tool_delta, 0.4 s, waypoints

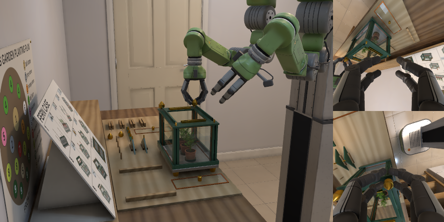R 115 333 1330, 1 100 -6, 100 -1 0, 3, tips 18 -11 143, 18 8 142, -18 17 146, -18 -18 146. L 169 226 993, -57 77 29, -45 0 -90, 34, tips 18 25 146, 18 -25 147, -18 -25 147, -18 25 147. Base. Camera 550, 0 27 96, 100 1 0

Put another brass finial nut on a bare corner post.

R497509501503500561497t500524486i500470478m500458473r500542473 L500500500500500500501t500500500i500500500m500500499r500500500 B500500500
